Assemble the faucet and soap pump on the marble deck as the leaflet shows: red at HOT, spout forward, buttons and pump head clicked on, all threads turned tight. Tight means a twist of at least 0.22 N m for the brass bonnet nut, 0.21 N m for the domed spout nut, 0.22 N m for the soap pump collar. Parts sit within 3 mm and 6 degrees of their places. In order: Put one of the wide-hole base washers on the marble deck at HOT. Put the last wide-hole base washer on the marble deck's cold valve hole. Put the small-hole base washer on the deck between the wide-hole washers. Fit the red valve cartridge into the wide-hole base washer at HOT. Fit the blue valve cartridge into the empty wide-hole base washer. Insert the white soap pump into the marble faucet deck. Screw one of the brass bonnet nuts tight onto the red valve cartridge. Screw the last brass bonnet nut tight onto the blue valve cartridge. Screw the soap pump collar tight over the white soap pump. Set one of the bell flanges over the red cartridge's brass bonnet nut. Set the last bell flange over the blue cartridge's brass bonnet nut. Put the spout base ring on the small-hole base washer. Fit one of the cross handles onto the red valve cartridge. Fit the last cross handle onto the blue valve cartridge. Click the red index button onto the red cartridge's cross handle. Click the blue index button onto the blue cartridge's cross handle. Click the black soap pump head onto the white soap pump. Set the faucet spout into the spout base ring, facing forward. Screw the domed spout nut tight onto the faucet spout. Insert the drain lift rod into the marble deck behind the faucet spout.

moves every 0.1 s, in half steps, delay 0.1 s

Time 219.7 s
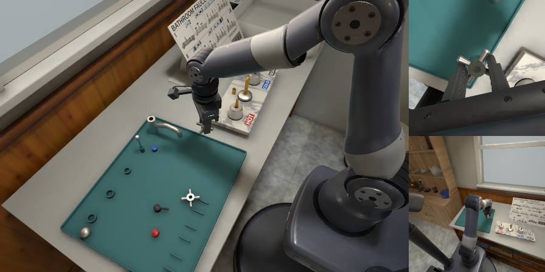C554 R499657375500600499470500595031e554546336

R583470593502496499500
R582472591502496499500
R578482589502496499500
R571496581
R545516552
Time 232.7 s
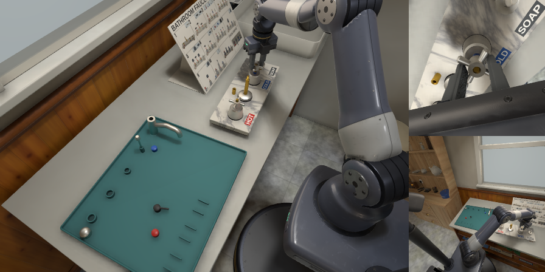C554 R547663450500600499594500535031e571566378

R503508501
R503510501
R503510501
R503508501
R503504501
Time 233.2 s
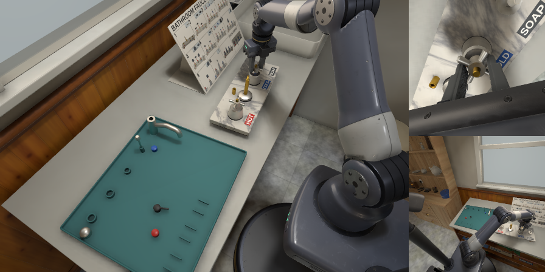C554 R547666450500600499594500535031e570567379

hold
hold
R502498499
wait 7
R502498499500500500514
hold
hold
hold
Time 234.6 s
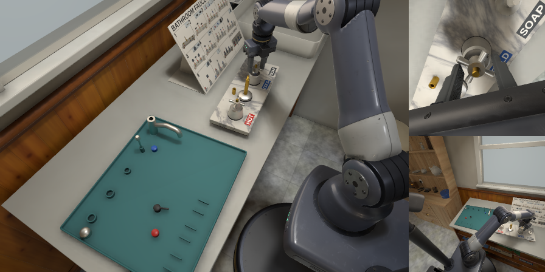C554 R548666450501600499594500535045e570567379

hold
R499486498
R502468499
R502444499
R499426494
R483422468500496500500
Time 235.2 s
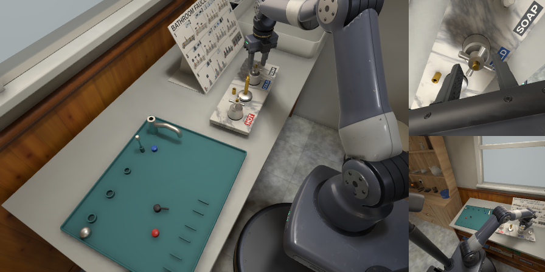C554 R548659451501600499594500535045e571564377

R465428437500492500496
R453458412500490500500
R443494396500490500500
R439514389498490501500
R440518391498488501500
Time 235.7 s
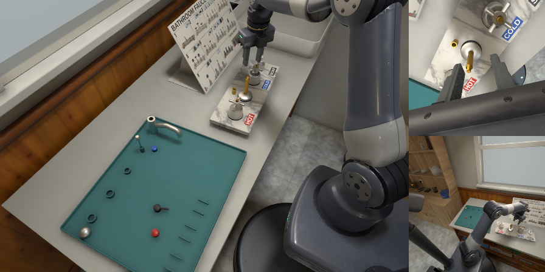C554 R537646433501600500591499542041e569552362

R439520389500488500500
R440520391500488500500
R439520389498488501500
R440520391498488501500
R438520390498486501500
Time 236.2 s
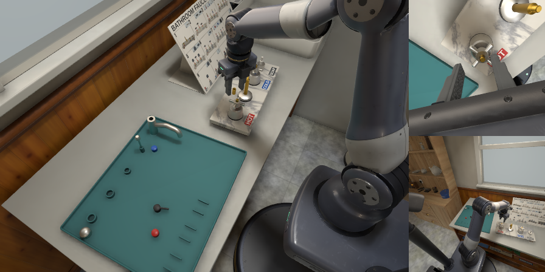C554 R521651403501600500586499552041e565545347

R439520389498486501500
R441518393500486500500
R440518394500486500500
R439520392498486501500
R439520392498488501500
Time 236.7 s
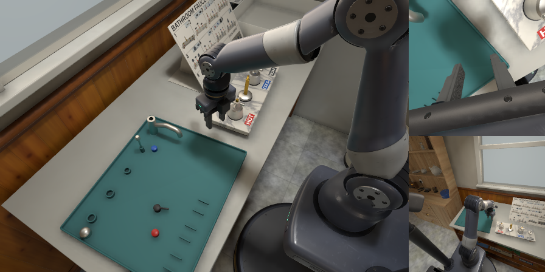C554 R503657373501600501578499562041e558544335

R439520392498488501500
R439520392499486503500
R440518394499486503500
R437518393498488501500
R437518393498490501500
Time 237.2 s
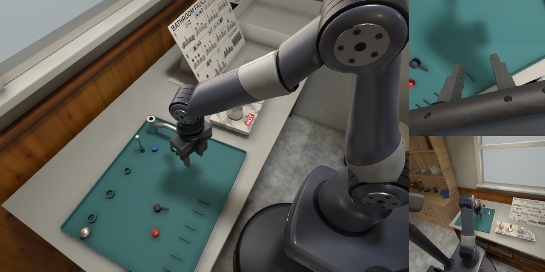C554 R487662343500600501569499572041e548546325

R437520393498488501500
R439520392498488501500
R440520394498490501500
R442526402498492501500
R447538410498492501500
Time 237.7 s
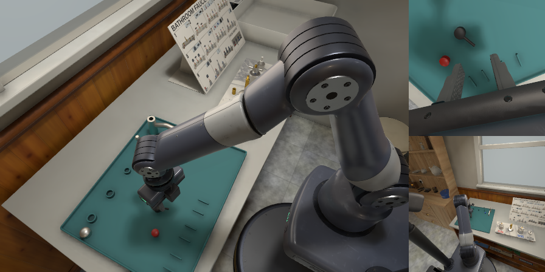C554 R470668313501600501562499579041e535554312

R464544440
R485542474
R495526496
R498508501
hold
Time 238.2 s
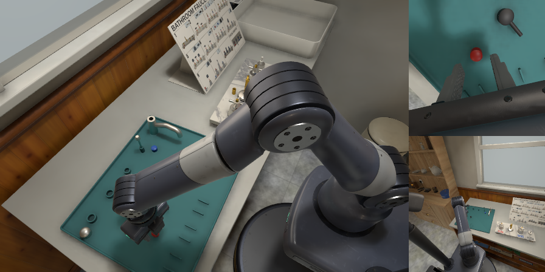C554 R462679299500600500559500581041e526563305

hold
hold
hold
R504498502
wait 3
R501520502
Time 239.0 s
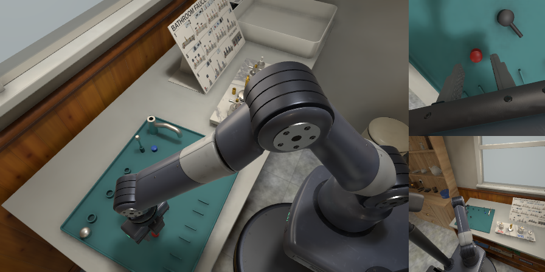C554 R462679299500600500559500581041e526563306

R501538502
R501538502
R501528502
R501514502
R502504499
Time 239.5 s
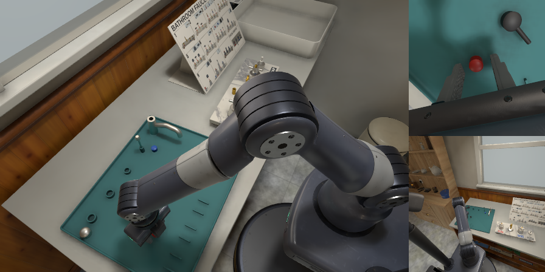C554 R462686299500600500559500581041e522567305

hold
R503498501
R503498501500500500460
R501498502500500500460
R501498502500500500464
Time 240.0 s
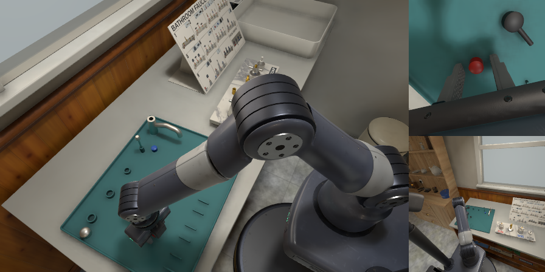C554 R462687299500600500559500581036e522567305

hold
hold
hold
R503496501
R505478504
R512460516
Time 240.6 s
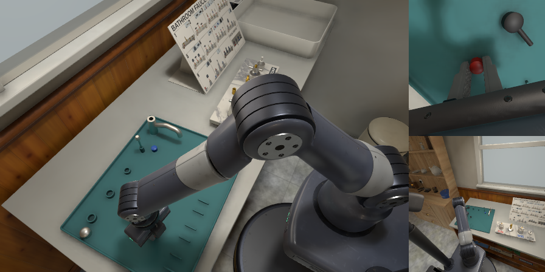C554 R462687299500600500559500581020e522567305

R530450547500498500500
R547450577
R561456596500498500500
R565464603500496500500
R567468606
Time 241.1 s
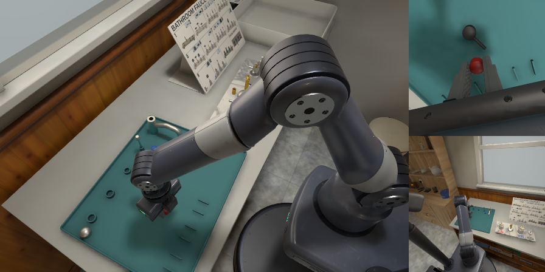C554 R471675315500600500558500582020e532556313

R567468606502498499500
R567468606502496499500
R566468608
R567468609502496499500
R567468609
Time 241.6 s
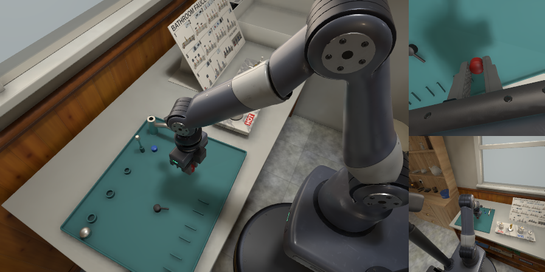C554 R488666344500600499555501583020e547547326

R567468606502496499500
R566468608
R566468608502498499500
R566468608502496499500
R566468608
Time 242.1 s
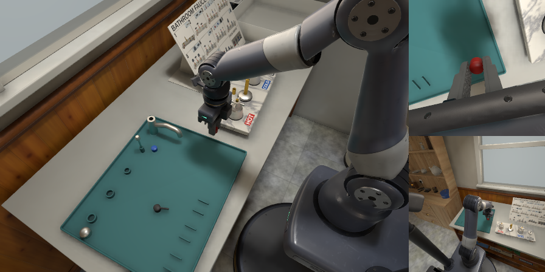C554 R506658373500600499553501585020e559543335

R564470609500498500500
R562478605500498500500
R557492596502498499500
R538514564
R517530529
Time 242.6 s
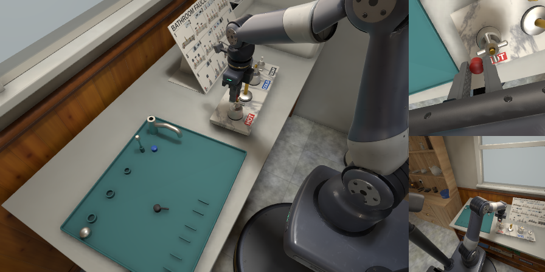C554 R523652401500600499551501586020e566544346

R505522509
hold
hold
R500500500
hold
R502502499
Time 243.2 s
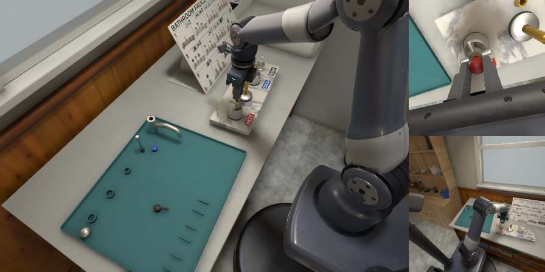C554 R525656405500600500550500586020e565546349

R501504497499498498500
R500506496
R501508497
R502510499
R502510499
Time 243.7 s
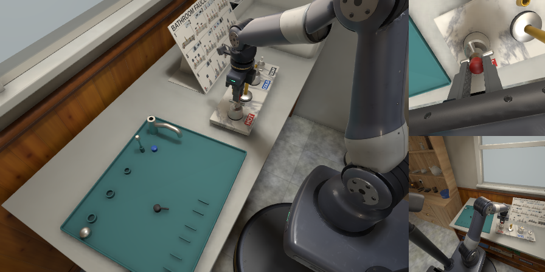C554 R525658405501600499550500587020e565547350

R500510500
R500510500
R500514500
R500512500
R500514500
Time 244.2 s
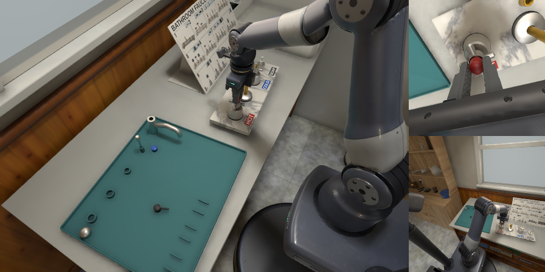C554 R525660405501600499550500587020e564548351

R501518502
R500500500
R501498502
hold
hold
hold
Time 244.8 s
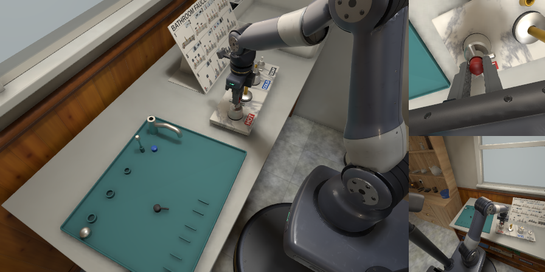C554 R525661404501600499550500587020e564548351

hold
R501496502
R501494502
hold
hold
R502498499
hold
hold
hold
R502498499500500500515
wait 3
R500492500
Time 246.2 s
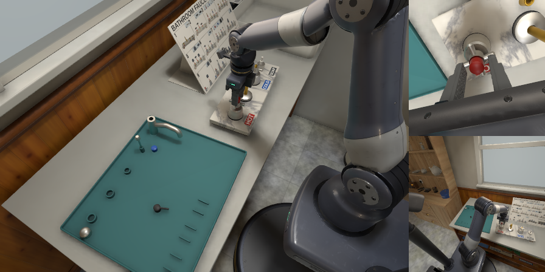C554 R525661404501600499550500587035e564548351

R501472502
R492458491
R471458463501494502500
R447474441502486503506
R424496431502482503500
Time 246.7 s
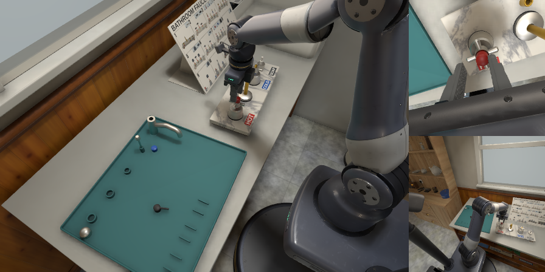C554 R522653401500600500548500588035e565545346

R409512433503478505500
R399520439501476506500
R395522448501474506500
R389524454501472506500
R387522462501474509500
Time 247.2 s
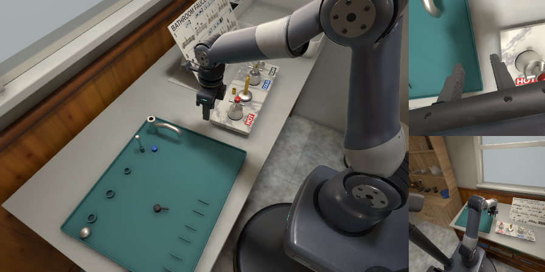C554 R497656384496600502529499596041e554547341

R385522466501474509500
R385524470501474509500
R384526473501474509500
R395536479500476507500
R415558485501480506500
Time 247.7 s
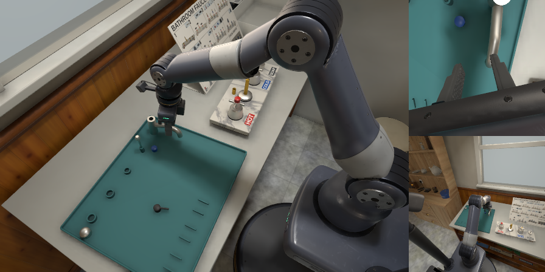C554 R465663374489599501504500600041e536559341

R441568491501486506500
R472556496500492504500
R492536502499498503500
R502518503
hold
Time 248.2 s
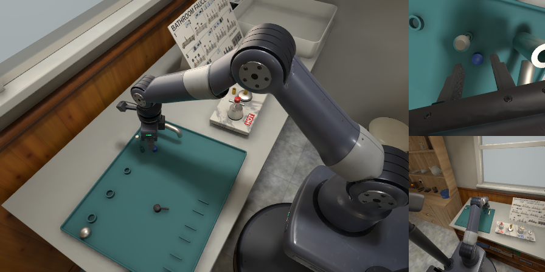C554 R452678372487599499493500600041e525572343

R503498501
hold
R502502499
R505510497
R507520496
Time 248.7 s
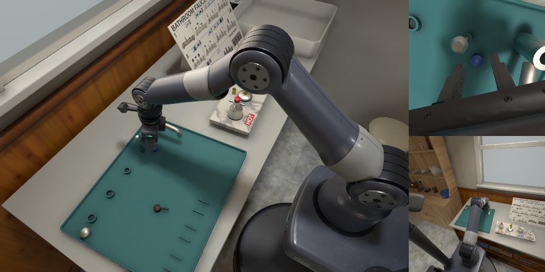C554 R452679372486599499493500600041e524572343

R504528500
R501528502
R503524501
R502516499
R502508499
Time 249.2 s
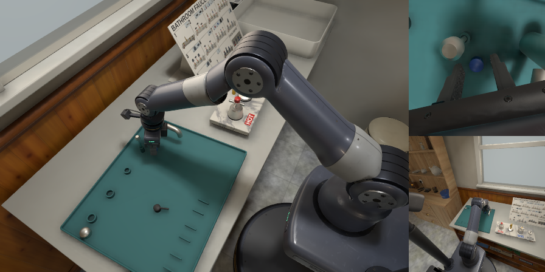C554 R452686371486599499493500600041e522575344

hold
R503498501
hold
R503498501500498500460
hold
hold
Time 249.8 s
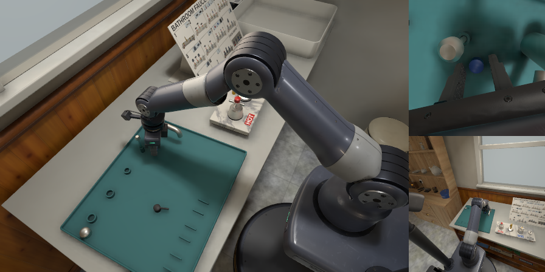C554 R452687371486599499492500600032e522576344

hold
hold
hold
R502490499
R502472499
R504446502500502500500
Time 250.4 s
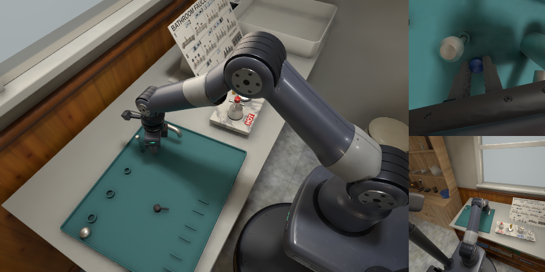C554 R452686371486599499492500600020e522575344

R511414507500504500500
R528402520500504500500
R556414544500504500500
R579440563500506500500
R591462576500508500500
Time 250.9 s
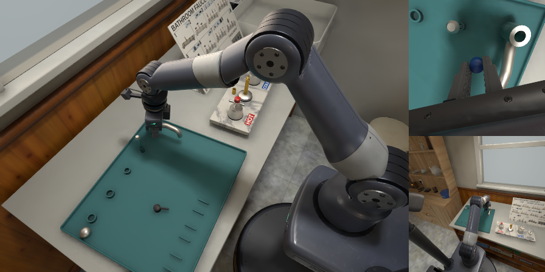C554 R458666376486599500495499600020e532564343

R597478578499506498500
R598484579499506498500
R597484578500508500500
R598482579500508500500
R598482579502508499500
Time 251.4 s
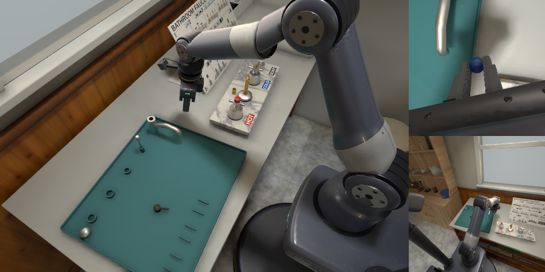C554 R484659398486599500502500600020e547555350

R597484578502508499500
R598482579500508500500
R595482579500506500500
R596482580502506499500
R596484580502508499500
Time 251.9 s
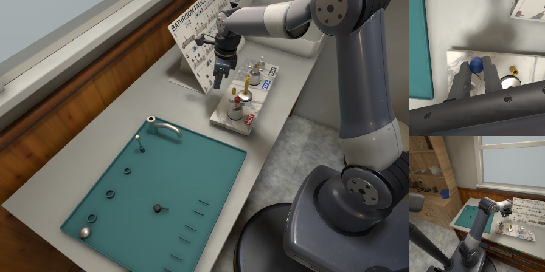C554 R510654420485599501509500600020e560553358

R598484579501508497500
R598482579501506497500
R595486579500506500500
R589500573500506500500
R575512560
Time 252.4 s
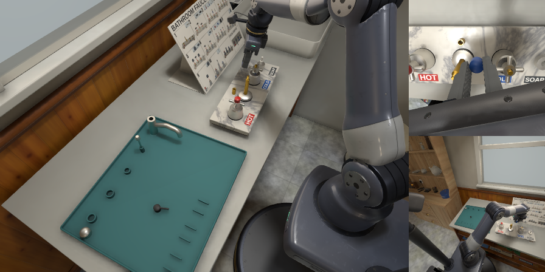C554 R536650442486599502515500599020e571556368

R544526535502502499500
R517530513
hold
R499504498
hold
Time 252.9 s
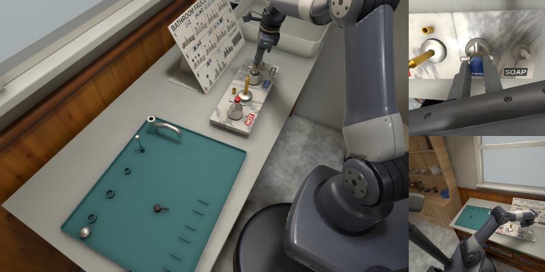C554 R547656451487599502517500598020e575561374

hold
hold
hold
R501498497
R500498496
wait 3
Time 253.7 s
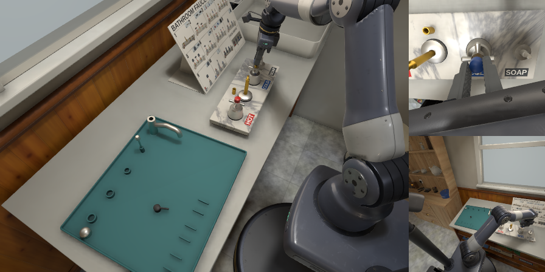C554 R547656450487599502517500598020e575561374

R502500499
R502502499
R502506499
R502508499
R502510499
R502510499
R502510499
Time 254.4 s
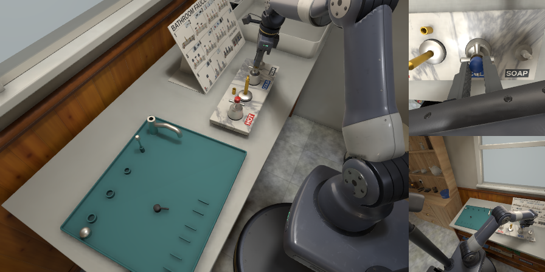C554 R547658450487599502517500598020e575561375

R502510499
R502514499
R500510500
R500512500
R500516500
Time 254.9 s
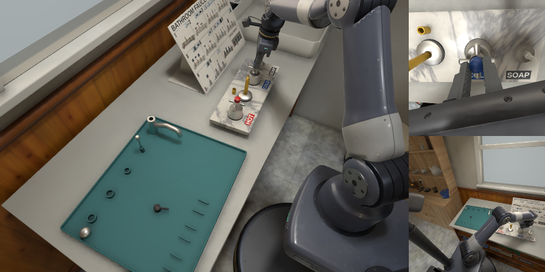C554 R547660450486599503517500599020e575562376

R500500500
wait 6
R500496500
R500494500
hold
hold
R502498499
hold
hold
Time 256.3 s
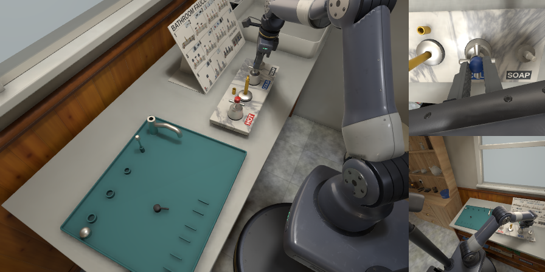C554 R547660450486599502517500599020e575562376

hold
R501498497500500500515
hold
hold
hold
R500490500
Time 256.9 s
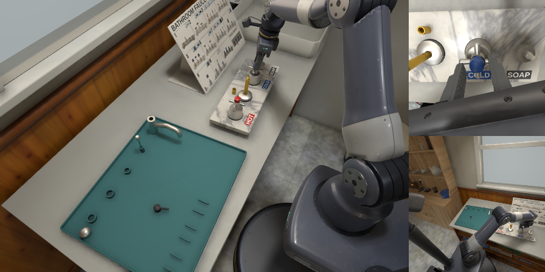C554 R547660450486599502517500598035e575562376

R500470500
R494448490
R480432466
R462440439499500498506
R445470411499498498500
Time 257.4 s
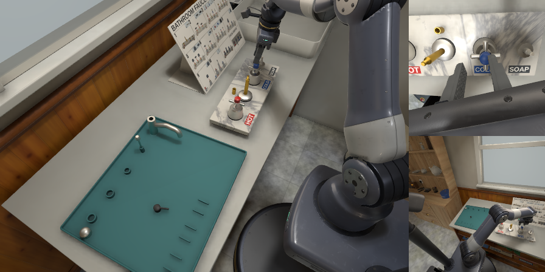C554 R544648446487599503517500598035e575557371

R434500395499498498500
R431512390499498498500
R431516390498498497500
R432516392
R432518392498498497500
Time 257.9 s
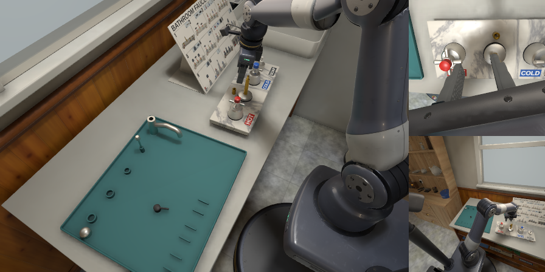C554 R526649417489599502516500599041e569547354

R432516392
R431516390499498498500
R432516392500498496500
R432516392
R433516394499498498500
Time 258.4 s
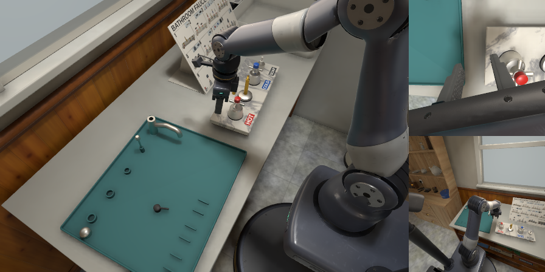C554 R506654388493600502514499599041e562544341

R433516394498498497500
R430516393
R430514393496498498500
R430514393
R430516393498498497500
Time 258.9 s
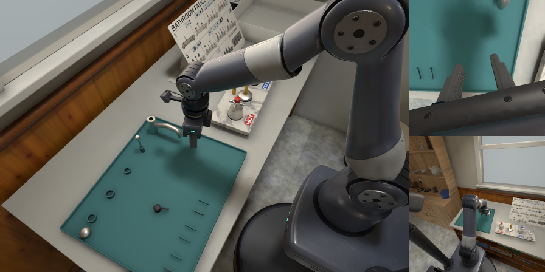C554 R487658358496600501513500599041e552545331

R430516393
R430516393499498498500
R431518395499498498500
R434528400497498499500
R444550417497498499500
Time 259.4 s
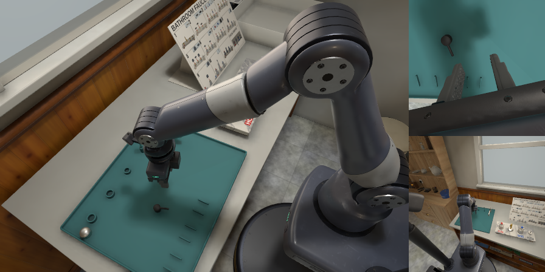C554 R468664328499600501511499599041e538552320

R459566438
R478560471
R493542492498500501500
R501518502
R501504502
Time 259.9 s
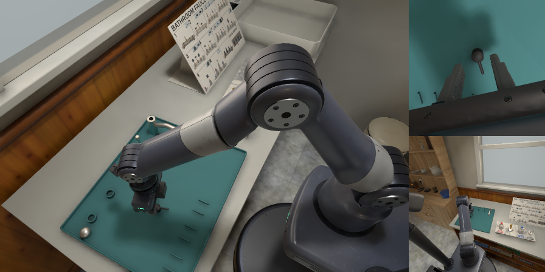C554 R461678317500600500510500599041e526562315

hold
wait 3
R505498504
hold
hold
hold
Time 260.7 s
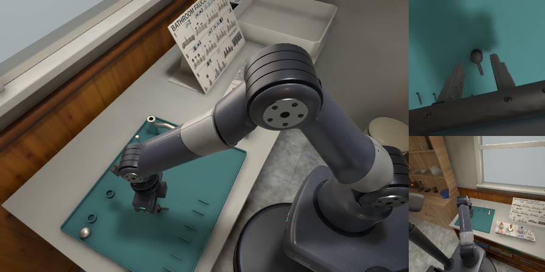C554 R461678317500600500510500599041e526563315

R503520501
R503542501
R503544501500502500500
R503532501
R503516501
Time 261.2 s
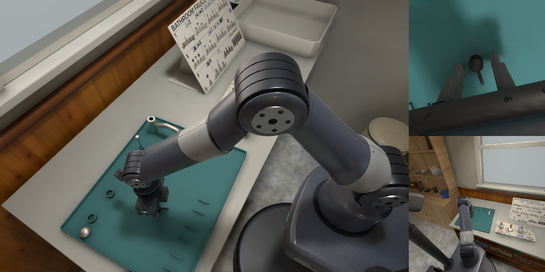C554 R461686317500600500511500599041e522566315

hold
hold
R500498500500500500460
hold
R503498501
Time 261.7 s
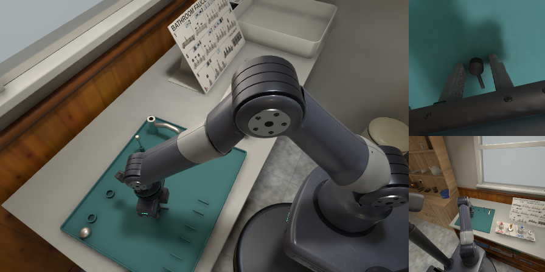C554 R461687317500600500511500599033e521567315

hold
hold
hold
R503494501
R508478505
R519462512
